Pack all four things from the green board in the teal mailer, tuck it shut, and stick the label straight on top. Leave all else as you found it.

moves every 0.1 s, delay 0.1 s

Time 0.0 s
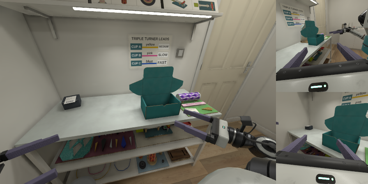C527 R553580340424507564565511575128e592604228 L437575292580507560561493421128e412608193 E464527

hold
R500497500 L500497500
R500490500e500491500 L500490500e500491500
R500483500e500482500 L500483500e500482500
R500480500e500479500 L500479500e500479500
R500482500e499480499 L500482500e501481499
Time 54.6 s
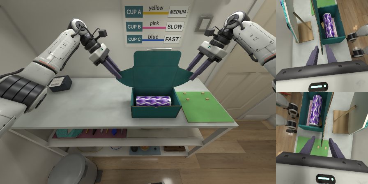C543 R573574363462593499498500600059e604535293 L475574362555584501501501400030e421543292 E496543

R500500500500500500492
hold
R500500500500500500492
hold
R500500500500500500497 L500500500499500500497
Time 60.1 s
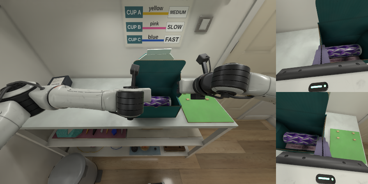C543 R554582338500573569600501499002e626543271 L494582338497558581600499504002e422547292 E496543

hold
L500501500
R499501500499500500540
R499501500499500500540
R499501500499500500540
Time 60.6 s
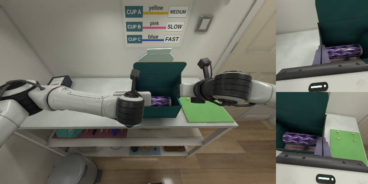C543 R554582338500572570600501499002e626544271 L494582337497557582600499504002e422546292 E496543

R500501500499500500540
R500500500500500500540
R500500500500500500532
hold
hold
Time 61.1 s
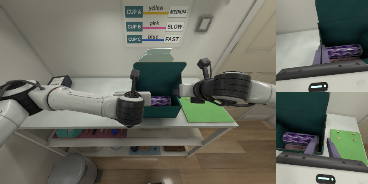C543 R554583338500572570600501499043e626544271 L494582337497557582600499504002e422546292 E496543

hold
hold
R501496499500499500500
R506481492498494498500
R511466486497488497500
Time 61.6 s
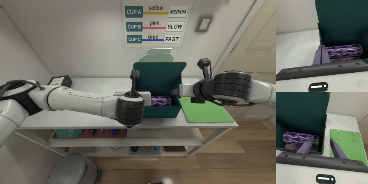C543 R554582337500572569600501500070e626543270 L494582337497557582600499504002e422546292 E496543

R516465490497484498500
R519471497498483500500
R520474501499482501500
R519475503500481501500
R516476505500481501500
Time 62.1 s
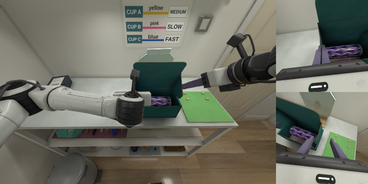C543 R563565333482575564596499529070e636536251 L494582337497557582600499504002e422546292 E496543

R513478508500481501500
R508480513500481501500
R504481517500481500500
R500483519500481500500
R498484521501482500500
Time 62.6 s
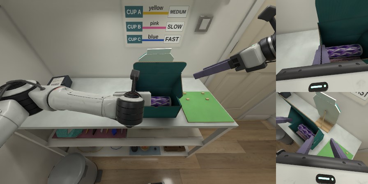C543 R569553339459575552579501561070e636535249 L494582337497557582600499504002e422546292 E496543

R499485522501482499500
R499484522500482499500e484494534
R498484521500482500500
R496485520501482500500
R486490517503482499500
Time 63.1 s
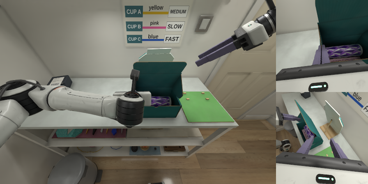C543 R568543351443574534552501585070e628533268 L494582337497557582600499504002e422546292 E496543

R475493512504483498500
R463498508506483498500
R454501505507483499500
R451503504507484499500
R452503503507484499500
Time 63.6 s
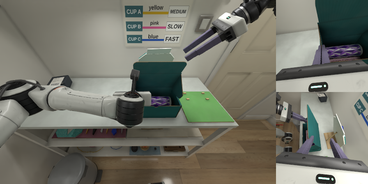C543 R552540356435574519520492598070e616531283 L494582337497557582600499504002e422546292 E496543

R455503501506487499500
R460503499505491499500
R466503496503495500500
R473503492
R481506487498500500500
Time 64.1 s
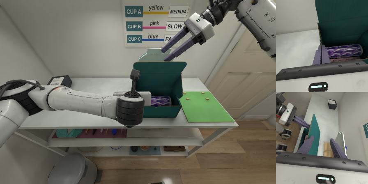C543 R528542356433573512498483598070e605531292 L494582337497557582600499504002e422546292 E496543

R488510482496500500500
R494515480495500500500
R498521480494500500500
R499526483494500500500
R500530488494500500500
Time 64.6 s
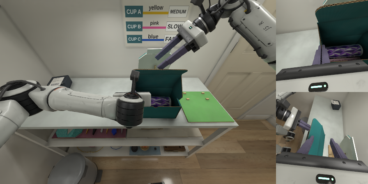C543 R522548347433574507498489599070e608535291 L494583337497557582600499504002e422546292 E496543

R500531495494499500500
R500532501494499500500
R500531507494500499500 L500498501500500500500
R500528511494501499500
R500518509
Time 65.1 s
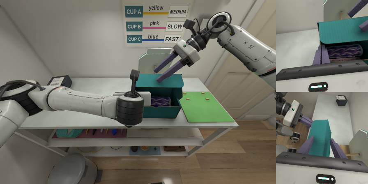C543 R522563345433574498498501600071e608541290 L494582337497557582600499504002e421546292 E496543

hold
hold
hold
R500505501500500500482
R500507500
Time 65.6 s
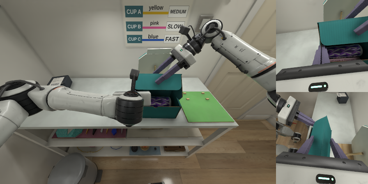C543 R522567347433574496498504600071e606543291 L494582337497558582600499504002e421546292 E496543

R501508500499501499500
R501508500
R501506500
hold
hold
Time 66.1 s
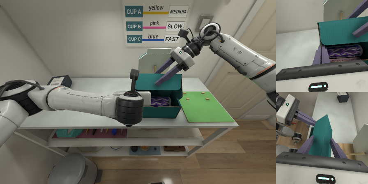C543 R522569346433574495498506600071e607544291 L494582337497558582600499504002e421546292 E496543

hold
hold
hold
L501500500501500500534
hold
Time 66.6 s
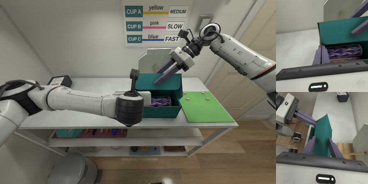C543 R522569346433574495499505600054e607544291 L494582337497557582600499504002e421546292 E496543

hold
L500500500500500501500
hold
hold
L500497495496501500500e500494500
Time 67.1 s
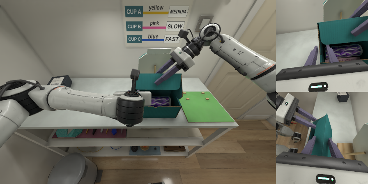C543 R522569346433574496499505600054e607544291 L494582337497557582600499504036e422546292 E496543

L500491485490502500500e497484501
Re501499499 L499488480487506501500
L497489481487511501500
R500504496504500500500 L489491487492514500500
R500509489511500500500 L478495492499516500500
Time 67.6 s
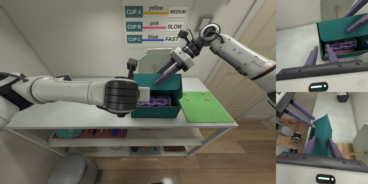C543 R522570346433574495499505600054e607544291 L494578330504570571600500495036e417540291 E496543

R500512485516501500500 L469498496503517500500
R500514485518501499500 L464499499503516501500
R500515486518500499500 L459500502503512503500
R500516487517499500500 L453501505502508506500
R501517488517499500500 L449503508501506509500
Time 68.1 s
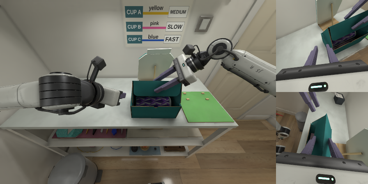C543 R522576340433572519500475597053e620548278 L476576327523569569594503466036e387542273 E496543

R501518489517499499500 L448503509500506510500
R501519491517500499500 L448503510500505510500
R501519492517500499500 L447503510500505510500
R500515493510500500500 L447504509500505510500
R500509494498500500500 L447503509501505510500
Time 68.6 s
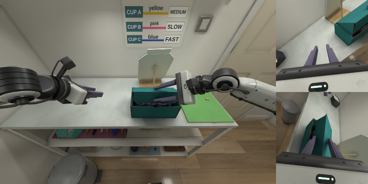C543 R522585334433561542500444583053e629550264 L447578332518572567588520456036e371540250 E496543

R501505495488500499500 L447503509501505510500
R500503495483500499500 L447503509501505511500
R500503495481499500500e493496515 L447503510501505511500
R500503496481499500500e492496516 L447502510500505510500
R500503497481500500500e489501517 L447503509500505510500
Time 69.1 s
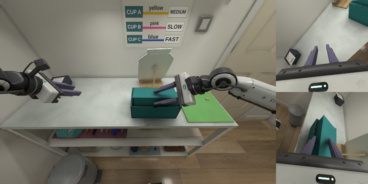C543 R522587331433568529499460592054e627550267 L418579337510574567577536448036e365539232 E496543

R499505497481500500500 L447502509501505510500
R499507497484500499500 L454502508501505509500
R500505498491500499500 L475501504
L494501501500500502500
hold
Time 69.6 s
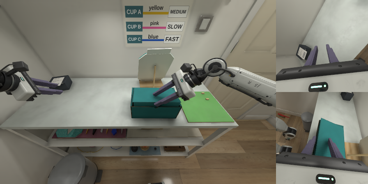C543 R522589330433574508499488599053e622550274 L394580340505574567566547442036e364538225 E496543

hold
hold
R500500500500500500500 L500500500
hold
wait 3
R500504499493500500500 L480501503500502503500
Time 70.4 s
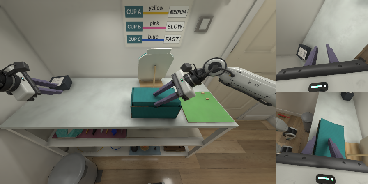C543 R522589330433574508499488599053e622550274 L394580340504574567566548442036e364538225 E496543

R500508498487500500500 L460502507500504507500
R499513499485500499500 L451503509500505509500
R500512500487501499500 L449503509501506510500
R503497503492502500500 L448503510501505510500
R508483509498505500500 L449504511501505510500
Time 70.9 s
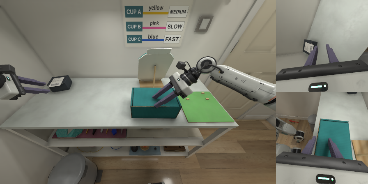C543 R522592330433574493500509600053e618552279 L371582344499574567553557437036e364538224 E496543

R516481519503509501500 L457508516501506511500
R523489525504512501500 L466512522501505511500
R526494528504513501500 L478519529501505512500
R525494529505514502500 L488524536501506512500
R525494529505514502500 L495527540501506512500e511508538
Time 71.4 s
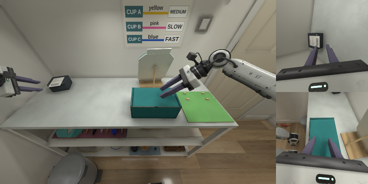C543 R533585342432573510519505598053e621549276 L352589356492573568534566433036e366541234 E496543

R524495526504512501500e508495490 L498527539501505512500e514509538
R515497516503508500500 L500515526501503508500
R505499505501503500500
hold
L501500500
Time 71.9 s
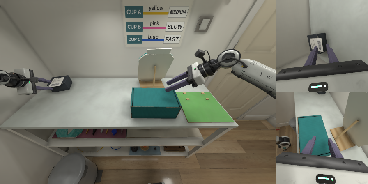C543 R541584351433571524534500594053e625548272 L350598369487571569520570432036e371545248 E496543

L501501501
hold
R500500500500500500460 L499506505
R500500500500500500460 L495516514
R500500501500500500460 L493519520
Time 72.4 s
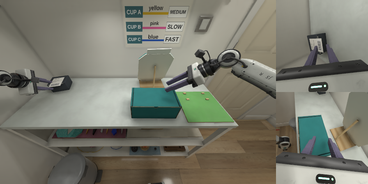C543 R541584351433571524534500594051e625548272 L350600371487571569520570432036e371545249 E496543

R500500501500500500460 L494514519
L496508515501500501500
L496503514
L497499511
L498493505500500500500
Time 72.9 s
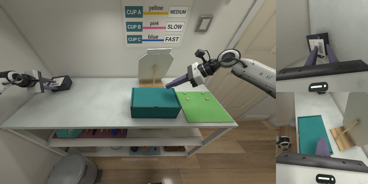C543 R541584351433571524534500594000e625548272 L347605380487570570520571432036e378550261 E496543

L499490500
L499489499
L500491500
hold
hold
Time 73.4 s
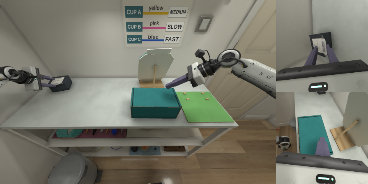C543 R541584351433571524534500594000e625548272 L347601381487570570520571432036e379548262 E496543

hold
L500500500500500500464
hold
hold
hold
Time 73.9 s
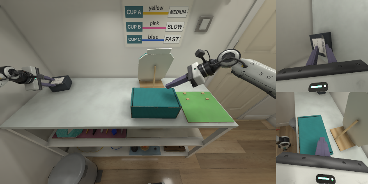C543 R541584351433571524534500594000e625548272 L347601381487570570520571432019e379548262 E496543

hold
hold
L500494500
L501483498
L501472495
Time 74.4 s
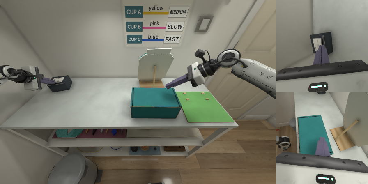C543 R541584351433571524534500594000e625548272 L347599380487570570520571432000e379547262 E496543

L501464493
L507462493
L516463493500502500500
L528469493501503500500
L541478494502504500500
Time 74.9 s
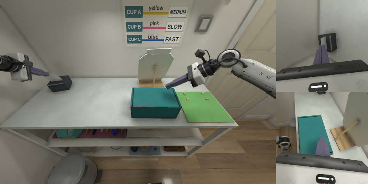C543 R541584351433571524534500594000e625548272 L352579377488570570519571432000e374540257 E496543

L549485495503505500500
L551488495503505500500
L552490494502505500500
L552492493502504500500e498496497
L551494491502503500500e499496498
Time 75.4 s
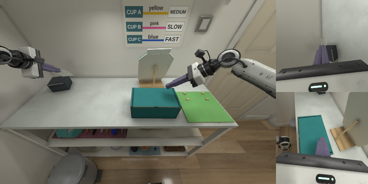C543 R541584351433571524534500594000e625548272 L380571374493566575512575435000e371539250 E496543

L551498489501503500500
L551500488500503500500
L551501488500503500500
L552501488501502500500
L552502487501502499500
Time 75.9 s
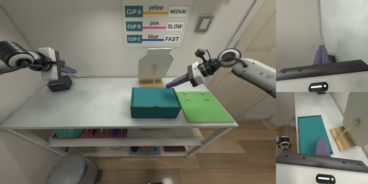C543 R541583351433571524534500594000e625548272 L408570368496565576509576436000e372538252 E496543

L551502487501502499500
L550501487501502500500e511497519
L551501487
L551501488500502500500
L551502488500503500500
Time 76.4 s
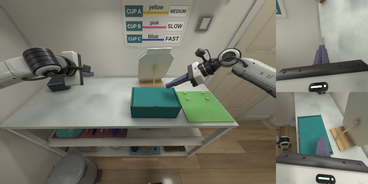C543 R541583351433571524534500594000e625548272 L437570361499563578507578437000e377537261 E496543

L551501487501502500500
L551501487501502500500
L551501487501502500500
L551501487501502500500
L551501487501502500500
